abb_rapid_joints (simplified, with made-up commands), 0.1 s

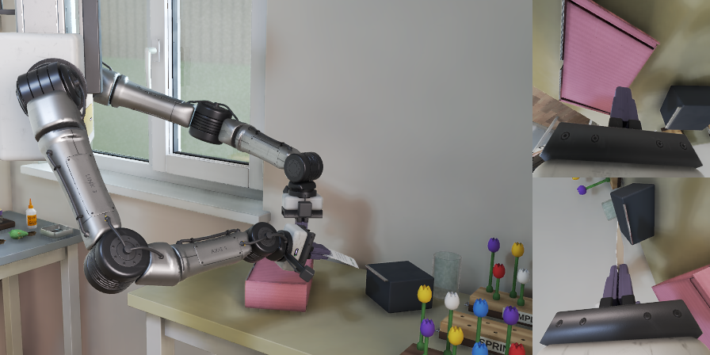R joints 21 33 -37 93 4 -19 -46, 621 -207 1084, 90 35 -26, -29 4 -96, 0. L joints 72 -3 -92 49 80 -76 -39, 603 -64 1078, -2 -5 -100, 100 -3 -2, 0. Torso joints 586. Base. Camera 268 -1652 1573, 15 97 -21, 99 -15 2
T_ROB_R: MoveAbsJ [20.8,33.1,-37.2,92.6,4.2,-18.8,-46.3], v10, fine, tool0;
T_ROB_R: g_MoveTo 0.4;
T_ROB_L: MoveAbsJ [72.0,-3.1,-91.9,48.7,79.5,-75.8,-38.8], v10, fine, tool0;
T_ROB_L: g_MoveTo 0.0;
Set_torso [585.6];
Set_base [0.0,0.0,0.0];

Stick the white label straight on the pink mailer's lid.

T_ROB_R: MoveAbsJ [13.0,26.8,-31.7,101.9,-3.9,-32.3,-44.9], v400, fine, tool0;
T_ROB_R: g_MoveTo 0.0;
Set_base [0.1,0.1,0.0];
